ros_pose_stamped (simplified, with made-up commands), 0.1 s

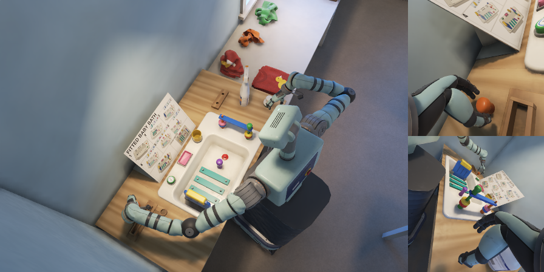R 300 -301 233, 0 0 -100, 50 87 0, 56, tips 13 5 105, 18 73 105, 4 73 106. L 504 617 123, 0 0 -100, -97 26 0, 44, tips 13 -11 105, 18 -68 105, 3 -67 105. Base. Camera -107 557 1597, 37 -29 -88, -72 -69 -8
right_pose: {position: {x: 0.3001, y: -0.3006, z: 0.2333}, orientation: {x: -0.257, y: -0.967, z: 0.000, w: 0.002}}
right_gripper: {position: 0.0559}
right_thumb: {thumb_x: 0.0126, thumb_y: 0.0048, thumb_z: 0.1047}
right_index: {index_x: 0.0180, index_y: 0.0732, index_z: 0.1054}
right_middle: {middle_x: 0.0037, middle_y: 0.0734, middle_z: 0.1055}
left_pose: {position: {x: 0.5038, y: 0.6166, z: 0.1233}, orientation: {x: -0.609, y: 0.793, z: 0.000, w: 0.001}}
left_gripper: {position: 0.0436}
left_thumb: {thumb_x: 0.0125, thumb_y: -0.0113, thumb_z: 0.1045}
left_index: {index_x: 0.0179, index_y: -0.0677, index_z: 0.1054}
left_middle: {middle_x: 0.0034, middle_y: -0.0672, middle_z: 0.1047}
base: {forward: 0.0000, left: 0.0000, turn_left: 0.000}

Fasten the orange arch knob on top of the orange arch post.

right_pose: {position: {x: 0.3004, y: -0.3005, z: 0.2332}, orientation: {x: -0.257, y: -0.967, z: 0.000, w: 0.002}}
right_gripper: {position: 0.0564}
right_thumb: {thumb_x: 0.0126, thumb_y: 0.0047, thumb_z: 0.1042}
right_index: {index_x: 0.0180, index_y: 0.0734, index_z: 0.1054}
left_pose: {position: {x: 0.5050, y: 0.6165, z: 0.0999}, orientation: {x: -0.609, y: 0.793, z: 0.000, w: 0.002}}
left_gripper: {position: 0.0336}
left_thumb: {thumb_x: 0.0125, thumb_y: -0.0173, thumb_z: 0.1045}
left_index: {index_x: 0.0179, index_y: -0.0626, index_z: 0.1054}
left_middle: {middle_x: 0.0034, middle_y: -0.0631, middle_z: 0.1053}
base: {forward: 0.0001, left: 0.0001, turn_left: 0.000}
